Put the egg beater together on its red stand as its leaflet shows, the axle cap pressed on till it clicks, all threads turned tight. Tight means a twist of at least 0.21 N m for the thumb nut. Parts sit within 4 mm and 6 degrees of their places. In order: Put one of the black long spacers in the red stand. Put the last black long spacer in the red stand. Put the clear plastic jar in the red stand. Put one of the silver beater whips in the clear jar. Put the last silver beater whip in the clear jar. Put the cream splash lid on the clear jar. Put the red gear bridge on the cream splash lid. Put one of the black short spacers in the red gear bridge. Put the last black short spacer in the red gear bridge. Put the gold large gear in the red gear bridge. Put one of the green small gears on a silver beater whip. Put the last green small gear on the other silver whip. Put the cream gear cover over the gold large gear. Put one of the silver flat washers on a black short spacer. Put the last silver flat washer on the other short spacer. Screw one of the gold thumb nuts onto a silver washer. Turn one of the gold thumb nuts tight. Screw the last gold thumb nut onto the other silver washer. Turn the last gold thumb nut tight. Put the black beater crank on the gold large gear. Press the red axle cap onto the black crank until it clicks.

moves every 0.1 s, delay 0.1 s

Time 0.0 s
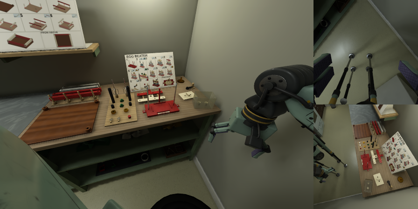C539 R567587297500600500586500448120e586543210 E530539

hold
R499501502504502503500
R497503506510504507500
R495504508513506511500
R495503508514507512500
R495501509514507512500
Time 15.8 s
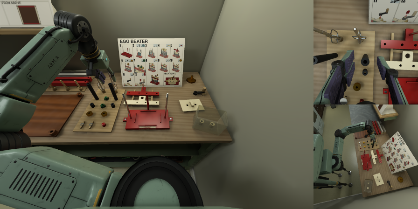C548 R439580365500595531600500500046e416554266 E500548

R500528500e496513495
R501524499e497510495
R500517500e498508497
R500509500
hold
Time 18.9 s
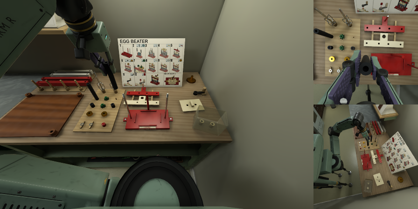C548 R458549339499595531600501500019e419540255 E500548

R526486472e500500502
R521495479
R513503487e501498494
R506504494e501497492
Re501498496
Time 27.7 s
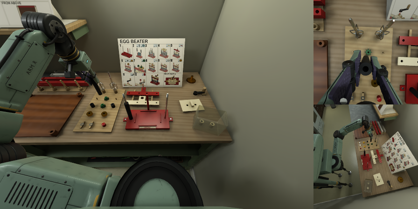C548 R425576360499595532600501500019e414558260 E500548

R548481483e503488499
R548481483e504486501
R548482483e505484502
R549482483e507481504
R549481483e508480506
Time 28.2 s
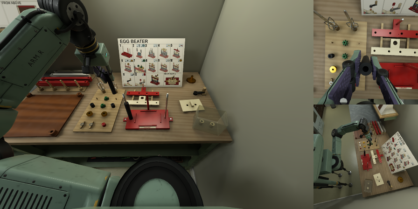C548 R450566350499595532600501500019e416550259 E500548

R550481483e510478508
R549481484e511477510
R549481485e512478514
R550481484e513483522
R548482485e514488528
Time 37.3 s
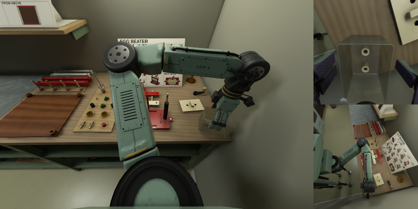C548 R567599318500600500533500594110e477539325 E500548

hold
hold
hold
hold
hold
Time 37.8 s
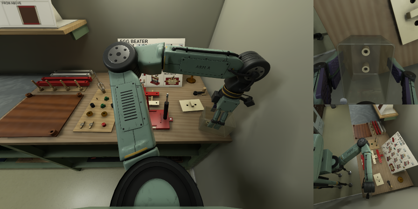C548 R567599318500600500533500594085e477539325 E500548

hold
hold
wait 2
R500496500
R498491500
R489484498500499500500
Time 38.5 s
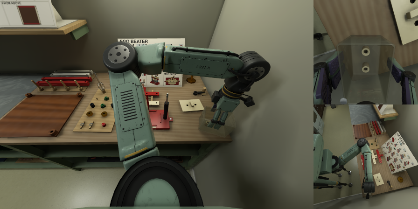C548 R567598318500600500533500594085e477539325 E500548

R477480496500498500500
R464481491500497500500
R453486487500495500500
R448491484499494500500
R448493483499495501500
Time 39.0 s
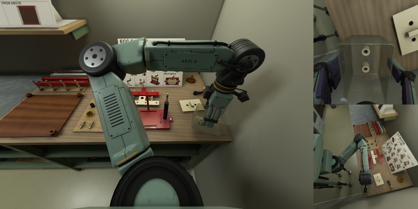C548 R552590314500600501529499596085e462537318 E500548

R449496483499495501500
R449497484499494501500e453510462
R446498484499494501500e452503448
R446499485499495501500e454505442
R447499488499495501500e458507437
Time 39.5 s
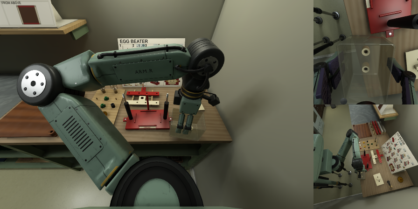C548 R524587306500600501519499598085e436542298 E500548

R447500493499494501500e465505431
R446500500499494500500e472506430
R448500508500495500500e482503436
R455500522500495501500e491502460
R465500534500495501500e497503489
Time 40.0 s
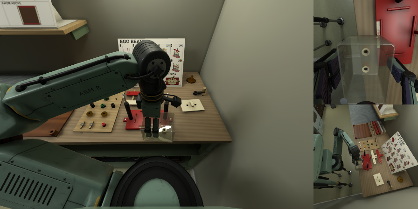C548 R496588304501600500509500600085e418546263 E500548

R478501544500495501500
R488504548500495501500
R497509537501497501500
R501511524
R501508512
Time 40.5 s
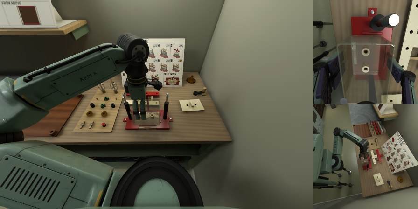C548 R485590325499600499501501600085e419546267 E500548

hold
hold
hold
R500502500500499499500
R500504500
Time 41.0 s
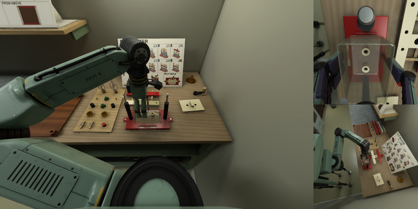C548 R486592328499600500501500600085e419547269 E500548

R500508500
R500510500
R500507500
hold
hold
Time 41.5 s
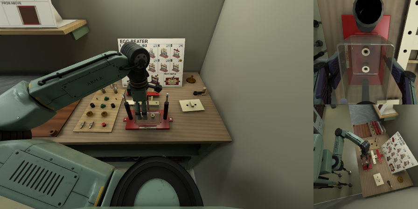C548 R486595328500600500500500600085e418549269 E500548

R500501500500500500516
hold
hold
hold
hold
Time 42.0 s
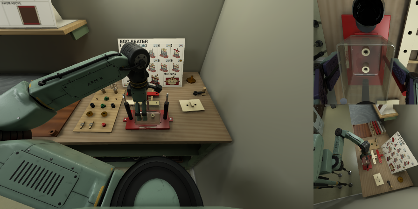C548 R486596328500600500500500600099e418549269 E500548

hold
R500491500
R500475500
R499462503500501501460
R498458508500502503460e511476505
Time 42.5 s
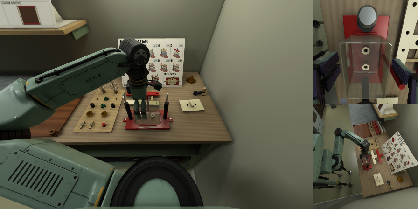C548 R486591328500600500500500600101e419547269 E500548

R495458517500503505460
R490461528500504506460
R484467538501504507460
R479475544501504508460
R476482545501504508463
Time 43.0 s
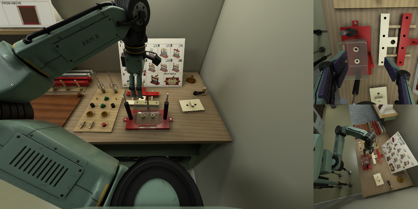C548 R481569339492600501505500600069e427535277 E500548

R471487546502504508500e516491521
R466492545502504509500e514494518
R462497543502504509500e511498517
R459501540502505509500e508501514
R455503536502505508500e505503511
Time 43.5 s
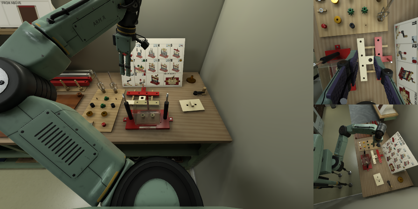C548 R465563363478598503513500599032e434532288 E500548

R452504531502504508500e502504507
R449506526502504509500e499505504
R454508520502504508500e497506502
R463510514501503505500e496507500
R477509509501502503500e496505500
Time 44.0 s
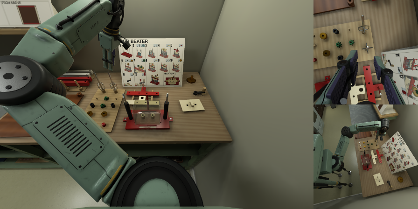C548 R441565379466594507520500598032e436535292 E500548

R488506504
hold
hold
hold
R500512500
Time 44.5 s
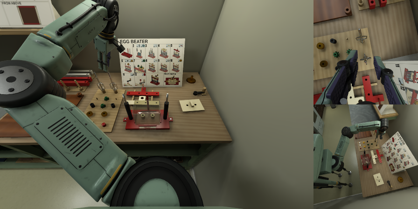C548 R435568381464593508522500598032e434536292 E500548

R500524500
R500530500
R500529500e493511498
R500529500e494510498
R500527500e494511499
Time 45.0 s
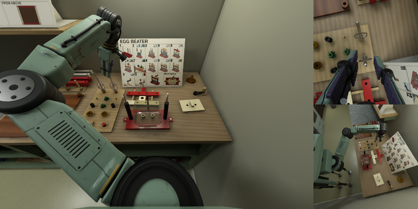C548 R435579381463593508522500598032e431541291 E500548

R500523500e495510500
R500516500
R500507500
hold
hold
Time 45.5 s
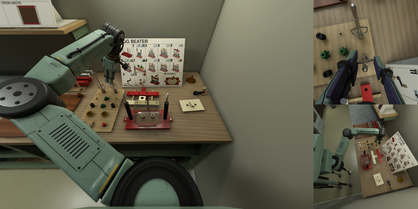C548 R435589381463593508522500598032e429546291 E500548

R500500500500500500468
hold
hold
hold
hold
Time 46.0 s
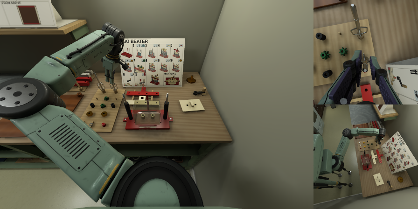C548 R435589381463593508522500598012e429546291 E500548

hold
hold
hold
hold
hold
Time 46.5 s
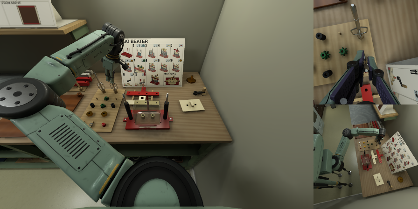C548 R435589381463593508522500598007e429546291 E500548

R500490500
R500479500
R501473500
R501474499
R505476494500504500500e504486495
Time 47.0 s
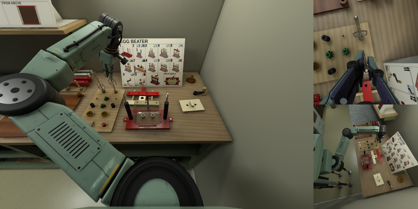C548 R435581381463593508522500598007e430543291 E500548

R511477489500508500500
R516479484500513500500
R520482481500517500500
R520485479500518500500
R522487478499518500500
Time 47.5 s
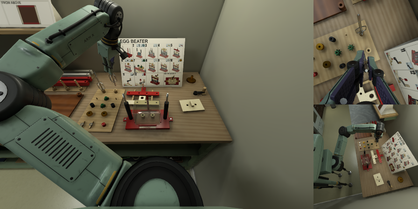C548 R442570373466592517543499590007e429537284 E500548

R522488477499518500500e493496480
R523489477499518500500e493497480
R523490477499518499500e493501482
R523492477499518499500e493504485
R524492477499519499500e493505485
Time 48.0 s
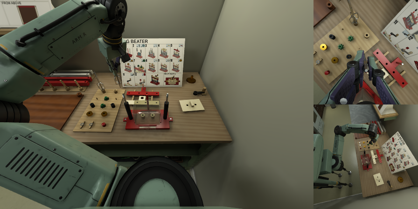C548 R455564361473592527570500571007e425536274 E500548

R524493477500518500500
R524494476500519500500
R524495475499518500500
R523496475499518499500
R524497475499519499500
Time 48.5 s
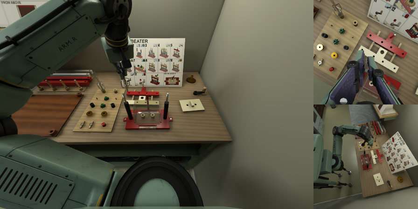C548 R467560348483592534590500543007e421539267 E500548

R523498475499519499500e495509494
R523499475499518500500
R523501475500518500500e496506492
R522504475499518500500e497500485
R519508478499514499500e497501486
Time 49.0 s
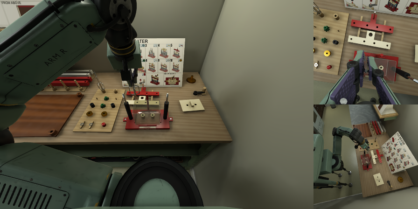C548 R479560334495592538599501511007e418544263 E500548

R514513482499508499500
R508526490500504499500
R503535497
R500537500
R500531500e495516496
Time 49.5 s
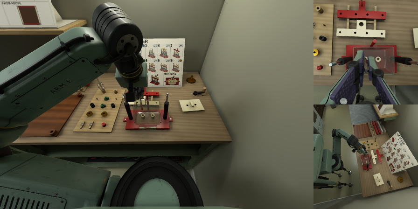C548 R484573328500592538600500499007e416550258 E500548

R500518500e498507496
hold
R500500500
hold
hold
R500502500
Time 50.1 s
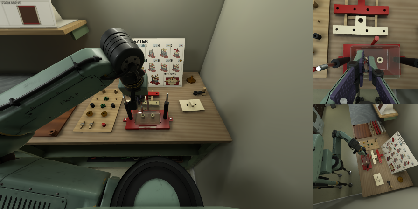C548 R484579328500592538600500500007e414554257 E500548

R499504500499501500500
R499506500
R500507500500500499500
R500505499
hold
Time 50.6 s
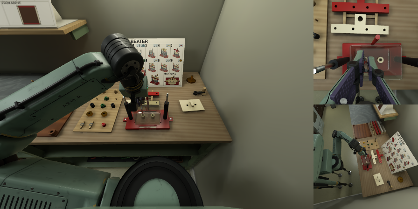C548 R484582328501593537600499499007e414556257 E500548

hold
hold
R500506500
R500511500
R500512500
R500509500
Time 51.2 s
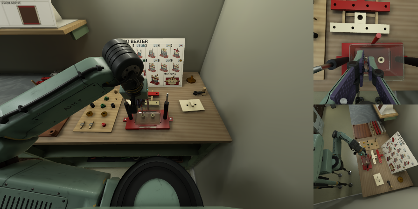C548 R484584328501593538600499499007e413558257 E500548

hold
R500501500
hold
hold
R500501500500500500519
hold
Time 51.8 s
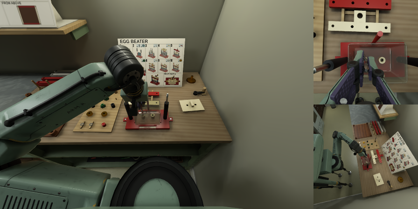C548 R484587328501593538600499499007e413560256 E500548

hold
hold
hold
hold
R500493500
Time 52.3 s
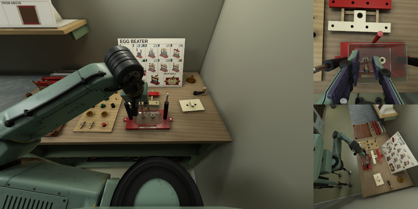C548 R484587328501593538600499499026e413560256 E500548

R500482500
R500474500e505483502
R500471500
R497472506500500500506
R493475516500499500500
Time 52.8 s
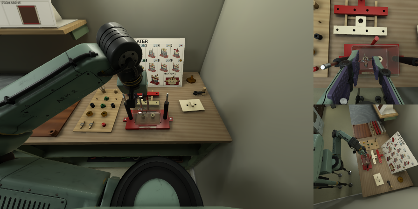C548 R484576328501593538600499499026e414554257 E500548

R485479526500498501500
R475484533500497500500e503495510
R467491535500497500500e501499506
R461497534500497500500e499504503
R459501530501497501500
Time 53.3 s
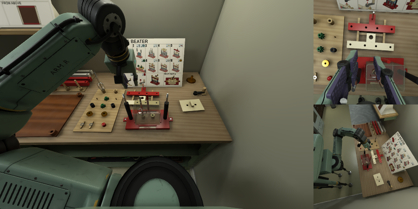C548 R472567344500593537600499503032e416550262 E500548

R457504528501497501500
R456505526501497501500
R455506525501496501500e498507500
R455506524501496501500e499504501
R454504523500497501500e500504504
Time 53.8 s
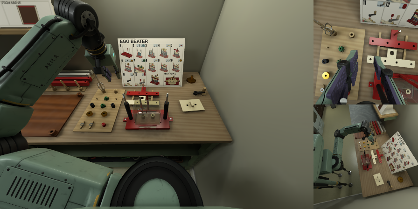C548 R449569358497593537600499509032e415555264 E500548

R453503525500497501500e501503509
R455501526501497501500e503499513
R457498528501496501500e505496516
R458495530501496501500e507495521
R464494528e508495522
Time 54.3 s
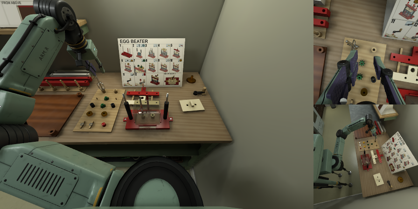C548 R425569373495593536599499514032e417555270 E500548

R473496523501498501500e508495520
R483498516
R493499508
hold
hold
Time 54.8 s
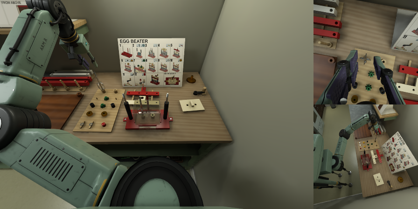C548 R415567382494593537599500516032e420553279 E500548

hold
R500512500500501500500
R500524500
R499531500500501500500
R500530500e494515492
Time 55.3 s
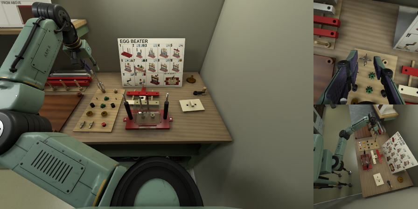C548 R415574382494593537599500516032e419556278 E500548

R500528499
R500526499
R500523500
R500516500
R500508500
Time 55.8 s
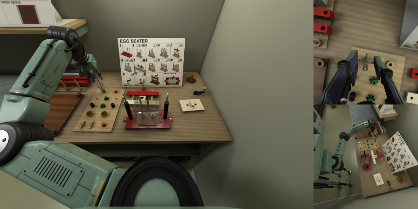C548 R415588381494593537599500515032e416564275 E500548

hold
hold
R500500500500500500468
hold
hold
hold
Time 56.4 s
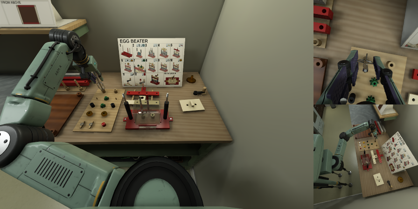C548 R415589381494593537599500515028e416565275 E500548

hold
hold
hold
hold
hold
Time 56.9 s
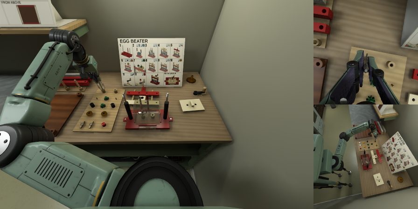C548 R415589381494593537599500515007e416565275 E500548

hold
R500489500
R500478500
R500473500e504483504
R501473499e504482502
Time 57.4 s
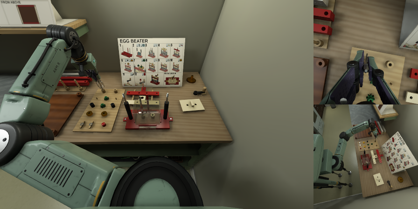C548 R415585381494593537599500515007e417563276 E500548

R509473494500501500500e503484498
R519474487
R530475480500502500500
R538477475500502500500
R542480474500503500500e499488487
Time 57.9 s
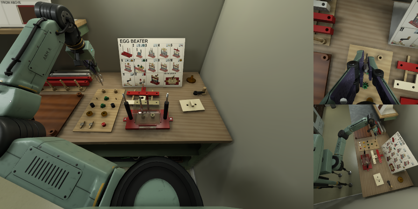C548 R422571376495593537599500514007e417556273 E500548

R545482474e500488488
R546484475499503499500e501489492
R546485475499503499500e502489494
R545485476499503499500e503488496
R546486476499503499500e504488499
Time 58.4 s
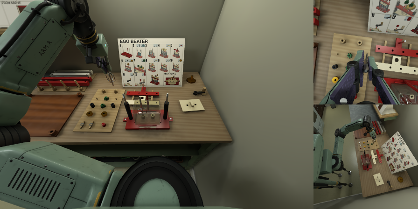C548 R446561362496592538600501509007e417550267 E500548

R548487475499503499500e504488500
R548489475e505487502
R548489475500503500500e506486503
R547491476500503500500e507485504
R547494475499503499500e508485504
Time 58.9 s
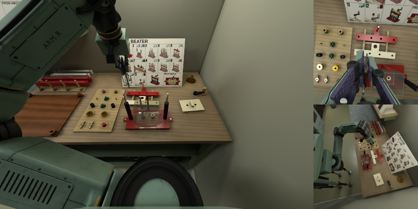C548 R471555349498592538600501504007e420543267 E500548

R546498473499503499500e508486504
R543505470500503499500
R537512470500503499500
R523521474
R511529480
